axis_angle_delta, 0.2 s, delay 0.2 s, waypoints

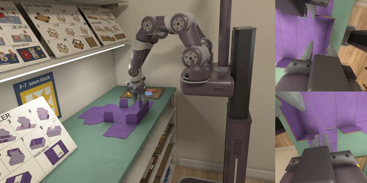R 468 -61 74, -1 13 -99, 100 0 -1, 16. L 414 39 98, 1 -26 -97, -100 -1 -1, 50. Base. Camera -45 1172 561, 36 -88 -31, -93 -36 -8

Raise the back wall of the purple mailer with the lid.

right position: -0.2 0.0 -0.2; rotation: 0.57 -0.54 0.61 0.9
left position: -2.8 0.1 -3.7; rotation: -0.44 0.88 -0.21 0.5
base: 0.0 0.0 0.0
